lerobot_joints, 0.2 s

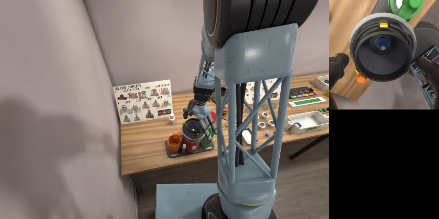R joints -26 22 -26 131 17 31 126, 521 24 268, -3 -1 -100, -75 -66 3, 115, tips 0 -72 177, 30 121 160, 0 66 178, -30 121 160. Torso joints 597. Base. Camera 17 203 985, 65 -1 -76, -1 -100 0
{"j1.pos": -26.1, "j2.pos": 22.2, "j3.pos": -25.9, "j4.pos": 131.4, "j5.pos": 17.2, "j6.pos": 31.4, "j7.pos": 125.5, "grip.pos": 75, "thumb_x.pos": 0.0, "thumb_y.pos": -72.3, "thumb_z.pos": 176.5, "index_x.pos": 30.3, "index_y.pos": 121.0, "index_z.pos": 160.3, "middle_x.pos": 0.0, "middle_y.pos": 65.6, "middle_z.pos": 178.3, "ring_x.pos": -30.3, "ring_y.pos": 120.7, "ring_z.pos": 159.9, "t1.pos": 596.9, "forward.pos": 0.0, "left.pos": 0.0, "turn_left.pos": 0.0}

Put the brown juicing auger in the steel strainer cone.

{"j1.pos": -27.0, "j2.pos": 20.9, "j3.pos": -26.9, "j4.pos": 131.0, "j5.pos": 15.9, "j6.pos": 33.1, "j7.pos": 126.6, "grip.pos": 74, "thumb_x.pos": 0.0, "thumb_y.pos": -69.0, "thumb_z.pos": 176.0, "index_x.pos": 30.3, "index_y.pos": 124.4, "index_z.pos": 157.2, "middle_x.pos": 0.0, "middle_y.pos": 67.0, "middle_z.pos": 178.2, "ring_x.pos": -30.3, "ring_y.pos": 124.4, "ring_z.pos": 156.6, "t1.pos": 596.8, "forward.pos": 0.2, "left.pos": 0.0, "turn_left.pos": 0.0}
